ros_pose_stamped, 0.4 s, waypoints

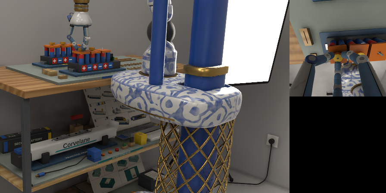R 381 146 988, 0 0 -100, -56 -83 0, 21, tips 0 -18 146, 17 8 146, -15 9 146. Base. Camera -907 1133 1186, 65 -72 -24, -73 -68 5
pose: {position: {x: 0.3813, y: 0.1460, z: 0.9882}, orientation: {x: 0.956, y: -0.292, z: 0.000, w: 0.002}}
gripper: {position: 0.0207}
thumb: {thumb_x: 0.0000, thumb_y: -0.0185, thumb_z: 0.1459}
index: {index_x: 0.0168, index_y: 0.0085, index_z: 0.1464}
middle: {middle_x: -0.0154, middle_y: 0.0088, middle_z: 0.1463}
base: {forward: 0.0000, left: 0.0000, turn_left: 0.000}

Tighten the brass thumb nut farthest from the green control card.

pose: {position: {x: 0.3816, y: 0.1457, z: 0.9889}, orientation: {x: 0.878, y: -0.478, z: 0.002, w: 0.002}}
gripper: {position: 0.0060}
thumb: {thumb_x: 0.0000, thumb_y: -0.0110, thumb_z: 0.1430}
index: {index_x: 0.0029, index_y: 0.0036, index_z: 0.1404}
middle: {middle_x: -0.0028, middle_y: 0.0024, middle_z: 0.1399}
